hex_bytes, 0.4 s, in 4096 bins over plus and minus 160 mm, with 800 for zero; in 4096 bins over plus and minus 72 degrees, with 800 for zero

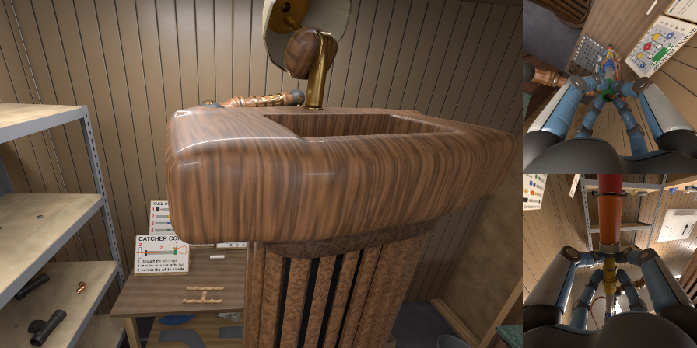R 177 774 1171, -93 0 -37, 26 -71 -66, 35, tips 0 -25 178, 24 1 178, 1 29 178, -29 -1 178. L 166 392 1168, 0 100 -1, -100 0 9, 21, tips 0 16 178, 19 3 178, -2 -24 179, -21 -2 177. Base. Camera 1127, 2 39 92, 100 -5 0

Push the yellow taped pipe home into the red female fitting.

8177E67FF800800800E648008008008008008008008008008008008008007FE831800800800F758007F47F37F38017E78008137F380D8007E7800800800
